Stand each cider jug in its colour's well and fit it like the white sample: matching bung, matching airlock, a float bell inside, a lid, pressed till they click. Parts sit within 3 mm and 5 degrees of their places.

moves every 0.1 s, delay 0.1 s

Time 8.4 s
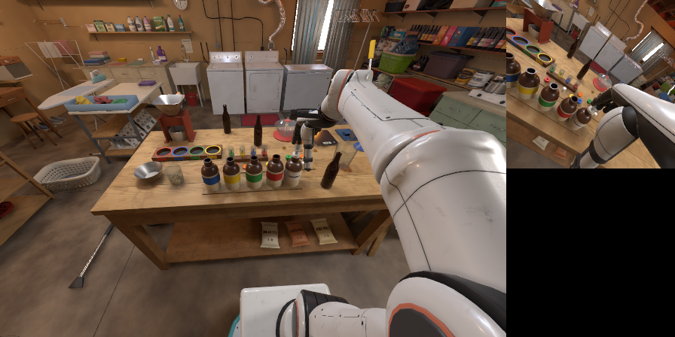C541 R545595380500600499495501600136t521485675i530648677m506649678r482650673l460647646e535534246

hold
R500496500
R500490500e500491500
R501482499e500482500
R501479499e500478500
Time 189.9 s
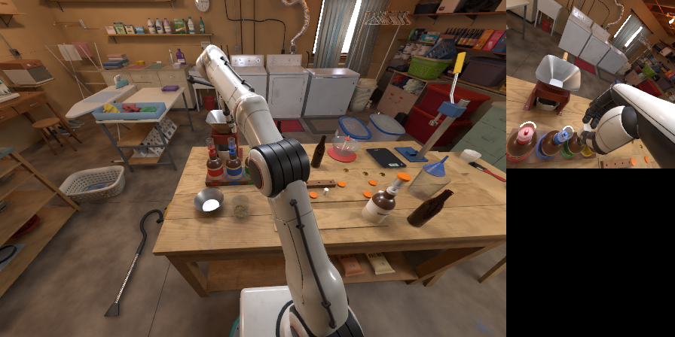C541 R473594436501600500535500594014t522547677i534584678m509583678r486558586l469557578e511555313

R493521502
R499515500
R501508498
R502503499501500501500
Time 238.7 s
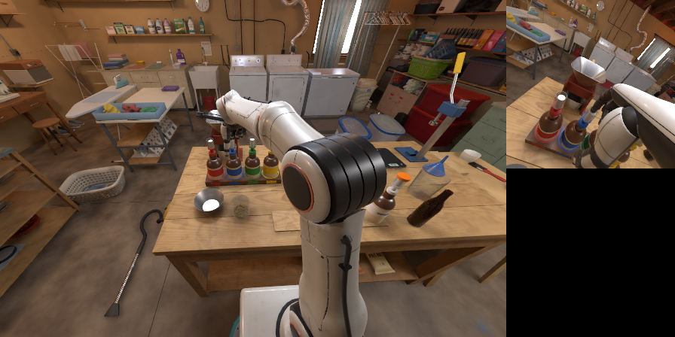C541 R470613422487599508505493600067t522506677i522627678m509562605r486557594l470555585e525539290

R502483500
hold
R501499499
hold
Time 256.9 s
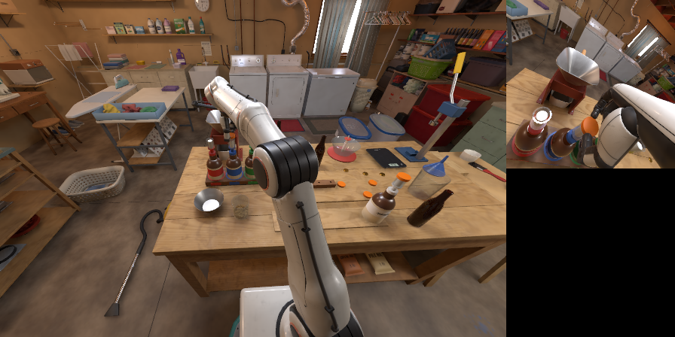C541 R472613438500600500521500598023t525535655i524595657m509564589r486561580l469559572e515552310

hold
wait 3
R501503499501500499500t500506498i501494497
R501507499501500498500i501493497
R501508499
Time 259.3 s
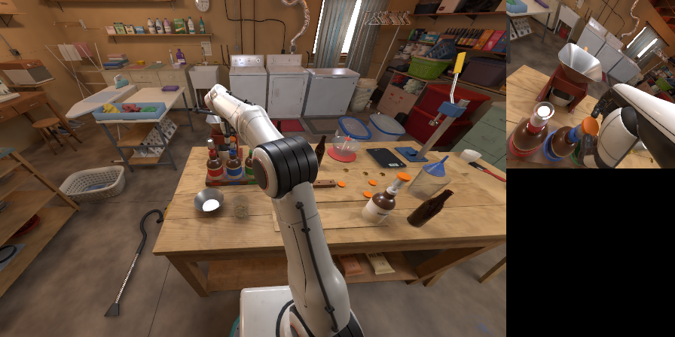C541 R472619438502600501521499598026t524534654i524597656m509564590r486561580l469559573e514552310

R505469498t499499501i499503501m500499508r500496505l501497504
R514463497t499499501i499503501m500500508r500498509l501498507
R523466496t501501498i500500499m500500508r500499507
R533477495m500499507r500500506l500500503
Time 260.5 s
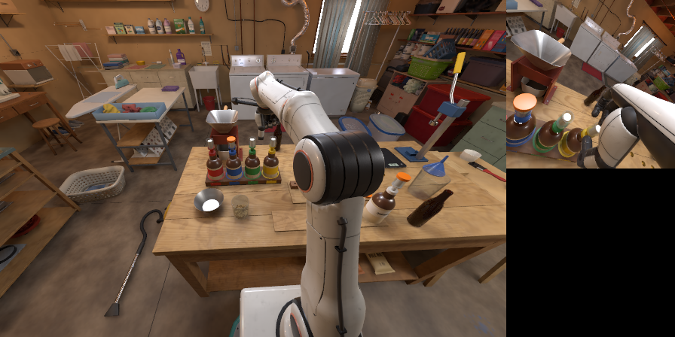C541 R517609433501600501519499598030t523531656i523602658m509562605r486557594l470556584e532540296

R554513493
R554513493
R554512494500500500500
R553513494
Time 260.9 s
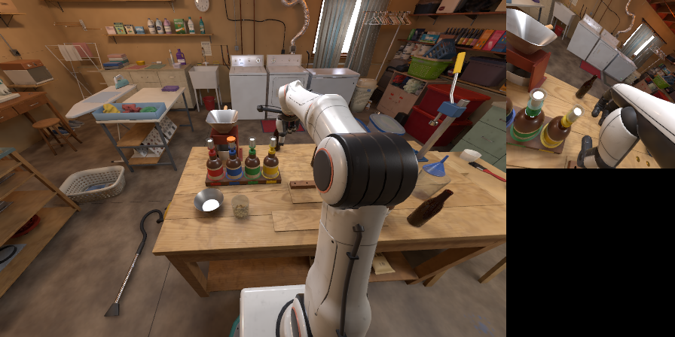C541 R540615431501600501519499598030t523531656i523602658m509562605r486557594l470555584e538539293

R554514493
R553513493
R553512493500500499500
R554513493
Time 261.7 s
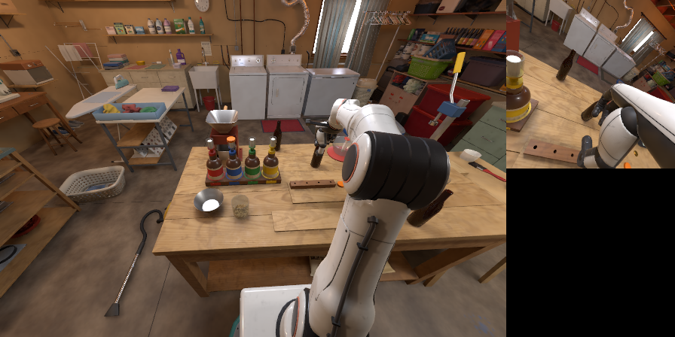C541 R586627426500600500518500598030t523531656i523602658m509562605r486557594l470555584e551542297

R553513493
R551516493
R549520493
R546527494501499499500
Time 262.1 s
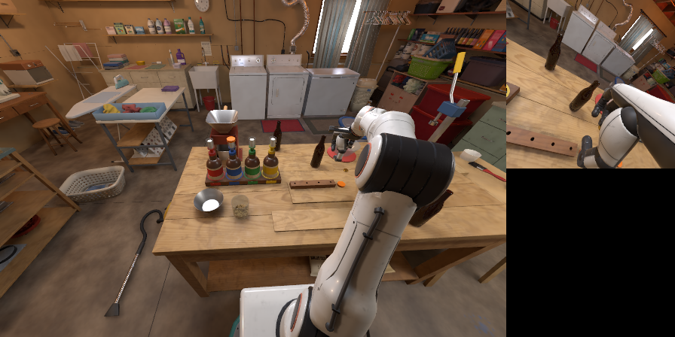C541 R606633424500600500518500598030t523531656i523602658m509562605r486557594l470555584e558546301

R542532495
R535539496
R527544496
R519549497
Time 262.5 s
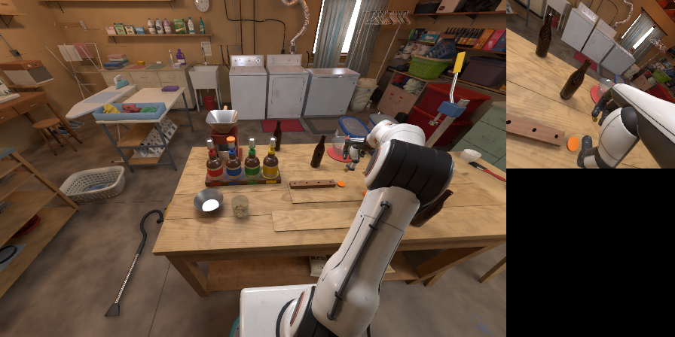C541 R626650422500600500517500599030t523531656i523602658m509562605r486557594l470555584e570555308

R511550498
R504548498500500500500
R500540498
R498527499
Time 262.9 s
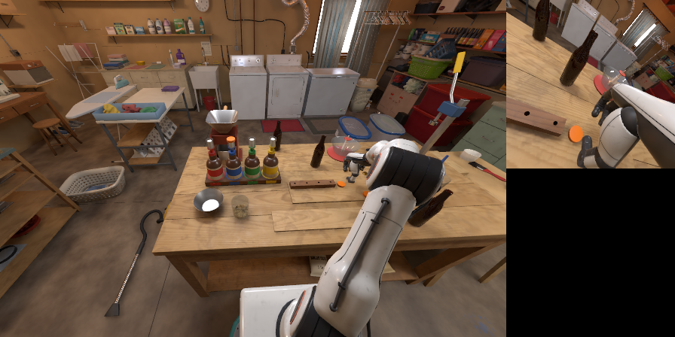C541 R630669422499600499517501599030t523531656i523602658m509562605r486557594l470555584e575560312

R498516499
R498507500
R498504499
hold
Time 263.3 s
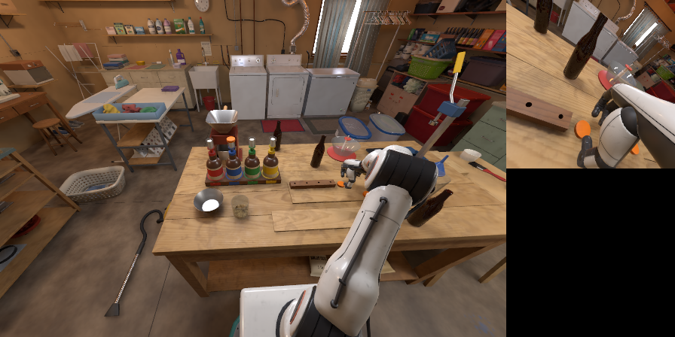C541 R630678422499600500517500599030t523531656i523602658m509562605r486557594l470555584e577564315

hold
hold
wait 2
R498499500
hold
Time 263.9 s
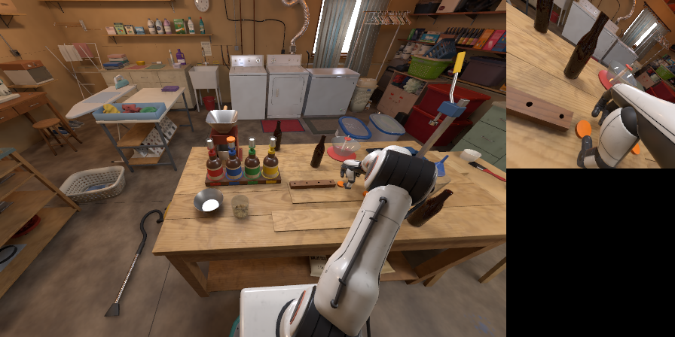C541 R630678422499600500517500599030t523531656i523602658m509562605r486557594l470555584e576563315

R498499499
hold
R499498499
hold
R499502499
R499509498
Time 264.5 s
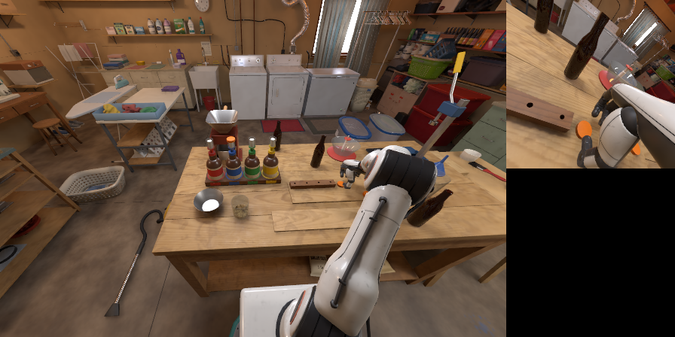C541 R630678422499600500517500599030t523531656i523602658m509562605r486557594l470555584e576564315

R499514498
R499515499
R499513499t501505498i501495498
R499508499t501511498i501489498
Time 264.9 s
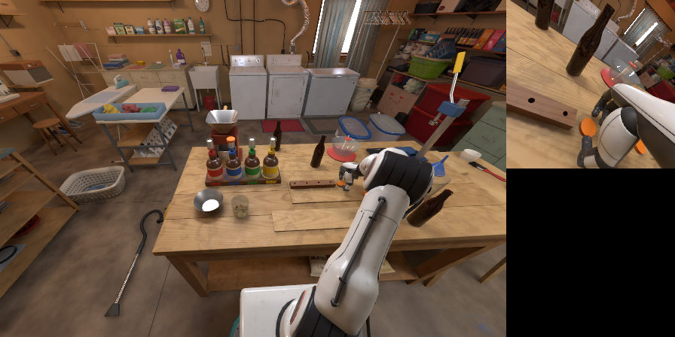C541 R630685421499600500517500599030t523531656i523602658m509562605r486557594l470555584e578566316

R499502499t501511498i501489499
Rt499496501i500500499
Rt499498500i500498498m500500499r500500498l501501499
Rt500501499i501496498m500499495r500500496l501501496
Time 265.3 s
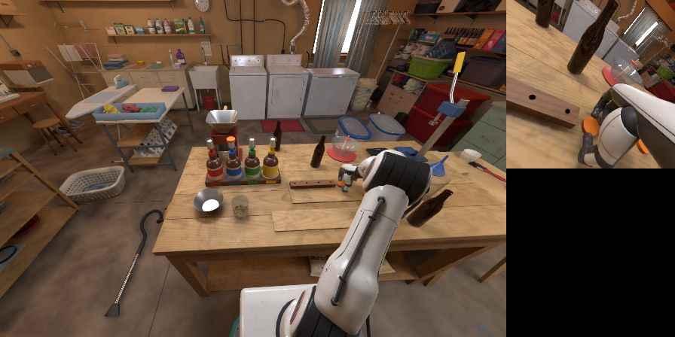C541 R629686421499600500517500599024t523534656i524597656m509562605r486557594l470555584e578566317

R500499499i500497499r500500496
Rt501506498i500495500m500500495r500500496l501501496
Rm500500495r500500496l501501497
R499493499i501495499r500500496l501501497
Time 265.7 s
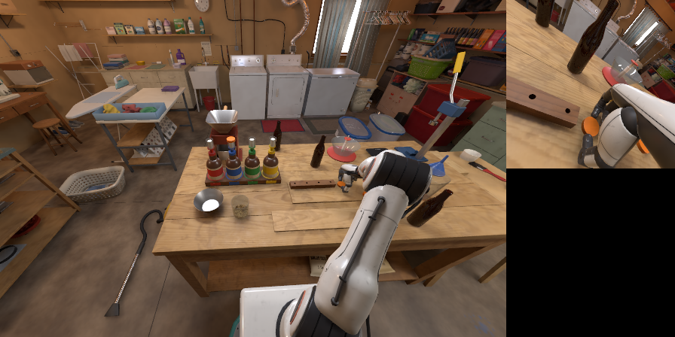C541 R630686421499600500517500599022t523535655i524595656m509562599r486557589l470557579e578566317

R499481499m500500496r499501496l500501497
R498465499m500500496r499501496l500500497
R496452499500501500500m500500496r500501496l500501497
R492447500m500501496r500501496l500501497
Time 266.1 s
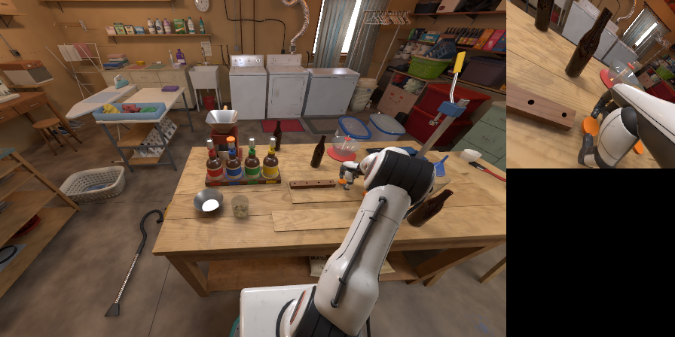C541 R629679421500600500517500599022t523535655i524595657m509562594r486558584l470558576e576563314

R487446501
R481449502499501500500m500502498r499502498l500501498
R473452504
R466457506
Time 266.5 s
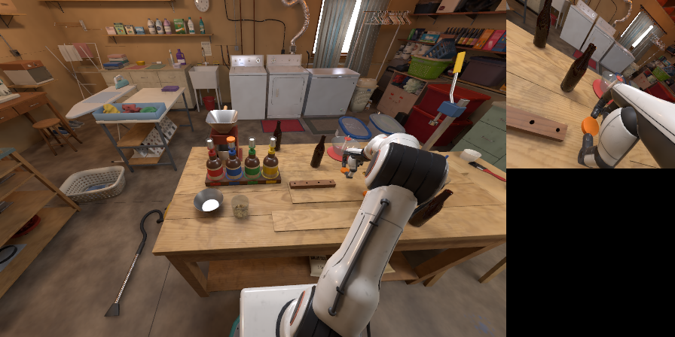C541 R623654423500600500519500598023t523535655i524595657m509563590r486559580l469559572e567552307

R460462506r500502499
R456466507500501500500
R452471507
R450475508
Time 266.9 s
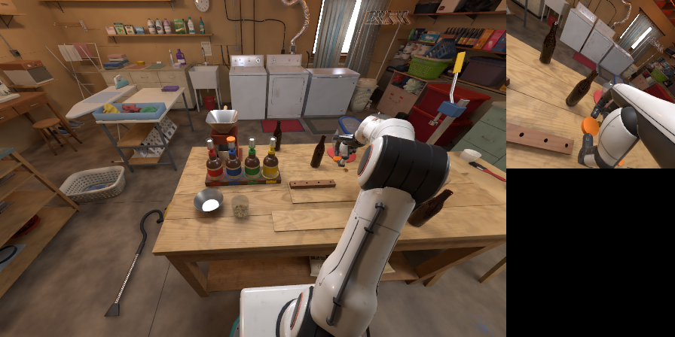C541 R606638426500600501520499598023t523535655i524595657m509564589r486561579l469559572e557546302

R449477508499500501500
R449478508
R449477509
R448478508500501500500
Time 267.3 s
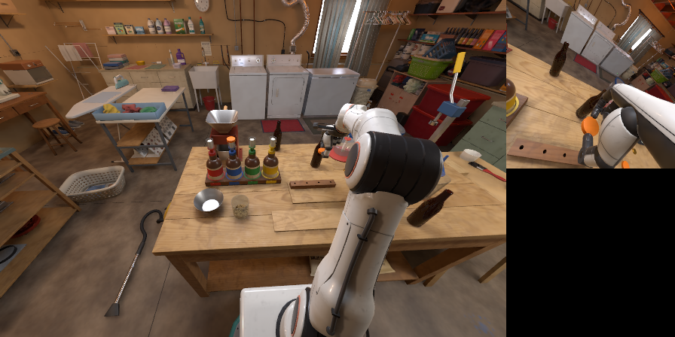C541 R587630429500600500521500598023t523535655i524595657m509564589r486561579l469559572e551543300

R449478508
R449479508
R450478509499500501500
R449478509
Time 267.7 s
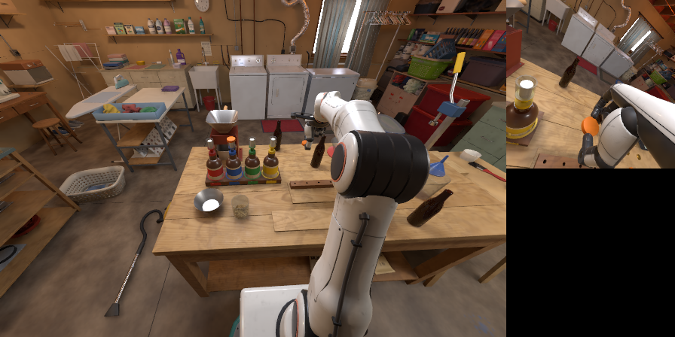C541 R562620434500600500522500598023t523535655i524595657m509564589r486561579l469559572e543542299

R449479509500500501500
R449479508t502504499
R450479508500501500500
R454486507
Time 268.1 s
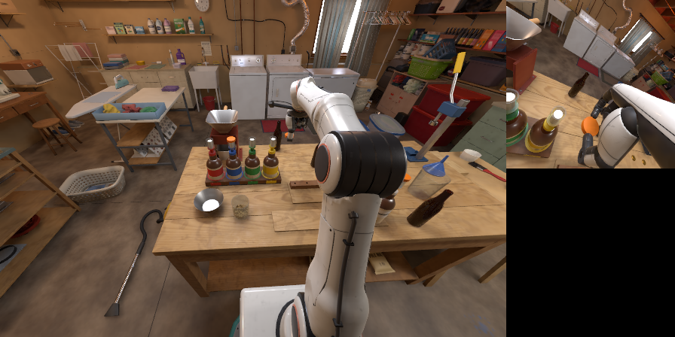C541 R540611438500600500523500597023t524535655i524595657m509564589r486561579l469559572e537543301

R463499506
R476508504500500501500
R489511501
R498511499
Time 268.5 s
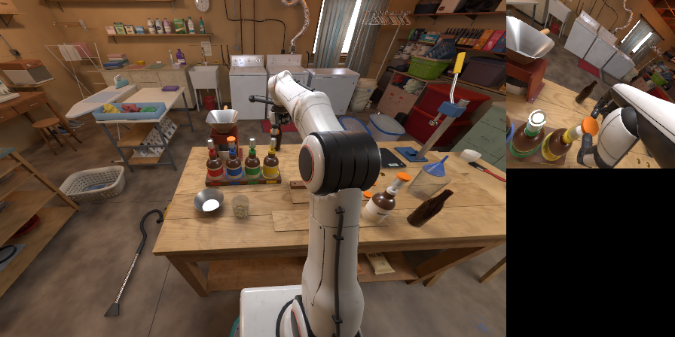C541 R526611441500600500524500597023t525535655i524595657m509564589r486561579l469559572e533544304

R501506499
R501502499
hold
hold
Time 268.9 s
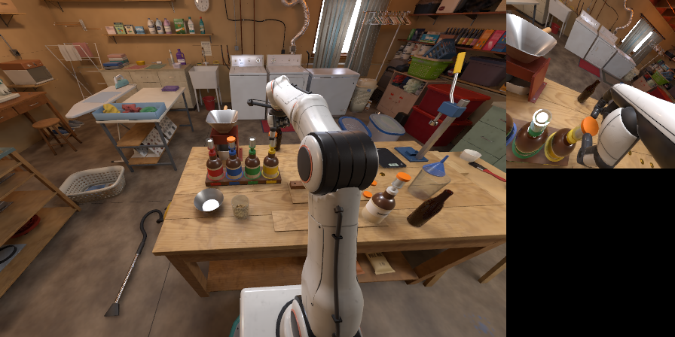C541 R525613441500600500524500597023t525535655i524595657m509564589r486561579l469559572e533544304

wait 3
R502500499
hold
R502499498
hold
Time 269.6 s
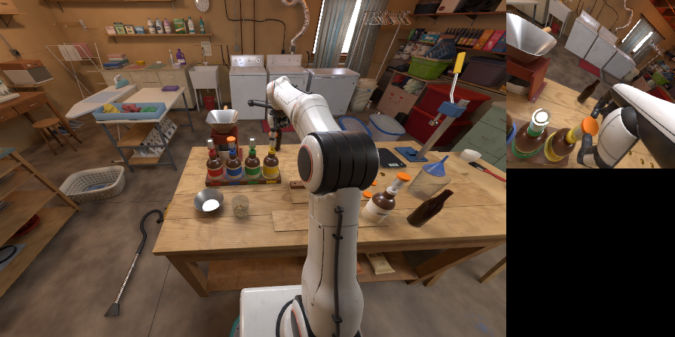C541 R526614441500600500524500597023t525535655i524595657m509564589r486561579l469559572e533544304

hold
hold
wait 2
R500503500501500499500t500505499i501494498
R500508500502500498500
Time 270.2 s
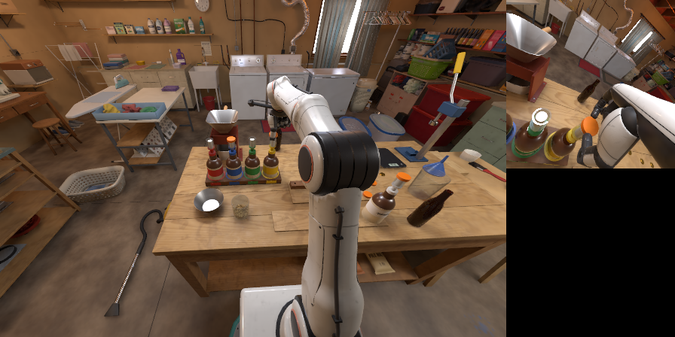C541 R526614441500600500524500597023t525535655i524595657m509564589r486561579l469559572e533544304

R500509500
R501507499t500508498i501492497m500500501r500500501l500500501
R501507499t501516495i502485494m500500502r500499502l501499502
R501506499t502524491i504478489
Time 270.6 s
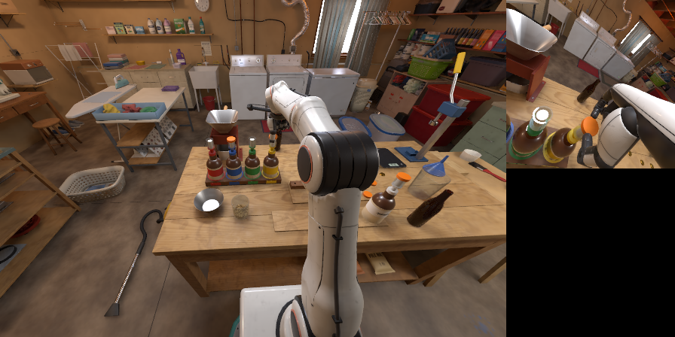C541 R526618441502600501523498597023t524535655i524594656m509564590r486561580l469559572e533544304

R501505499t502525491i504477489m501500500r499500500l501500500
R501505498t502526491i504476489m500500499r499501499
R501505498m500500498r500501498
R501507498l500500499
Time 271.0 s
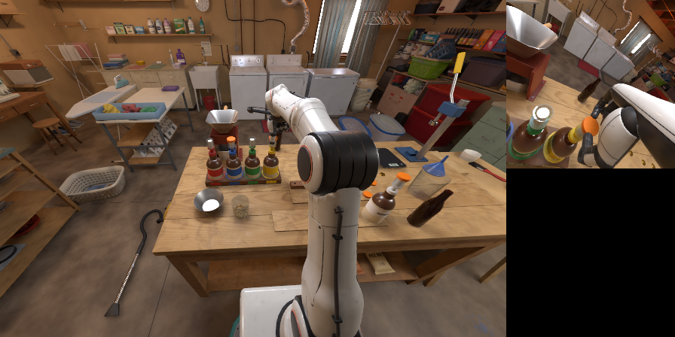C541 R526619441501600502523498597021t524536654i524594656m509564590r485561581l469559573e533544304

Rt503525491
hold
hold
R500503499t501513496i502487495
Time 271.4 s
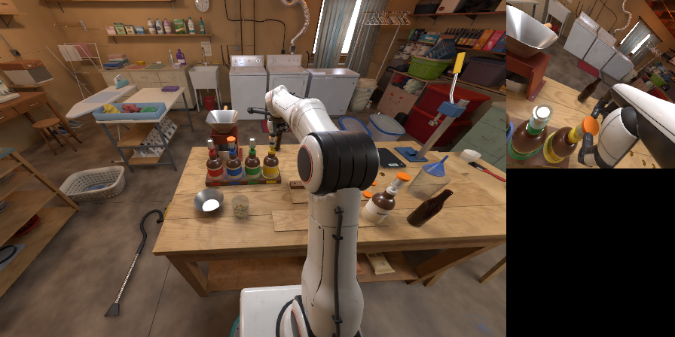C541 R526620441501600502523498597021t524536654i524594656m509564589r486561580l469559572e533544304

R500500499t500500501i500499500
R501499499t500499500i500501500
R501498498t500499500i500501500
R501497498t500499500i500501500
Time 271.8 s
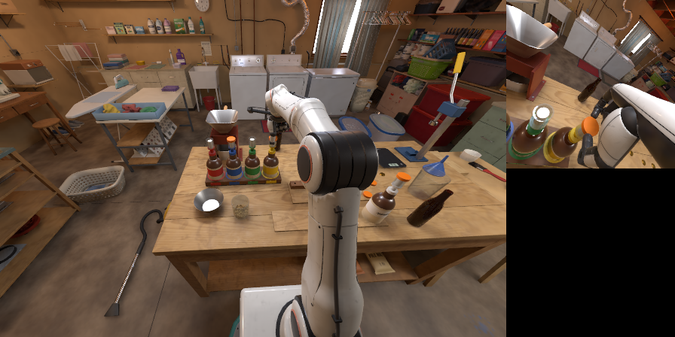C541 R526619441501600501524498597024t524534655i524596656m509564589r486561580l469559572e533544304

R501494498t500498500i500502500
R505486498500502500500t498493508i498508505m500499506r500497504l501498505
R512480498500504500500t499499501i499504500m500499508r500496505
R527488496500506500500t499499500i499503500m500500508r500498509
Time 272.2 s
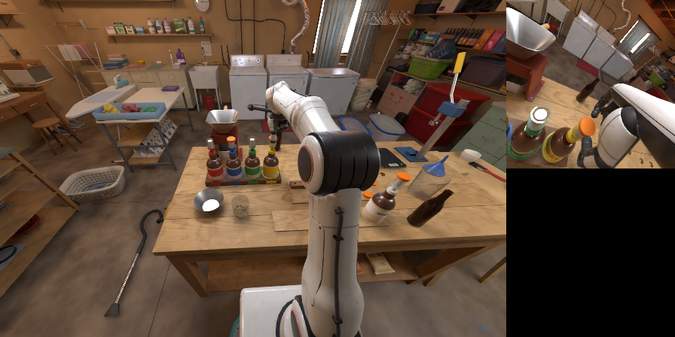C541 R527616441502600501525498597032t523529659i523602659m509563593r486559582l469557575e533544303

R541501494500507500500t500502497i500500499m500500508r500499507l501497504
R549513493500509500500m500499507r500500506l501497504
R552517493500510500500m500499505l501498504
R552519493500510500500m500500503r500500503
